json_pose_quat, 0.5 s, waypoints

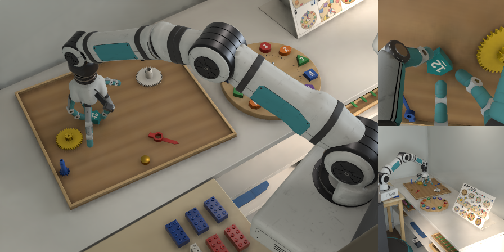R 749 137 41, 0 -1 -100, 91 42 0, 43, tips 0 -29 147, 113 -37 129, 17 24 147, -17 24 147, -113 -37 129. Base. Camera -101 772 1316, 38 -48 -79, -77 -64 2
{"arm": {"position": [0.749, 0.137, 0.041], "rotation": [0.001, 0.540, 0.842, -0.003], "gripper": 0.043, "thumb": [0.000, -0.029, 0.147], "index": [0.113, -0.037, 0.129], "middle": [0.017, 0.024, 0.147], "ring": [-0.017, 0.024, 0.147], "little": [-0.113, -0.037, 0.129]}, "base": [0.000, 0.000, 0.000]}

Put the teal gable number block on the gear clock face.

{"arm": {"position": [0.749, 0.137, 0.029], "rotation": [0.002, 0.540, 0.842, -0.003], "gripper": 0.041, "thumb": [0.000, -0.027, 0.147], "middle": [0.016, 0.022, 0.147], "ring": [-0.016, 0.023, 0.147], "little": [-0.112, -0.037, 0.129]}}
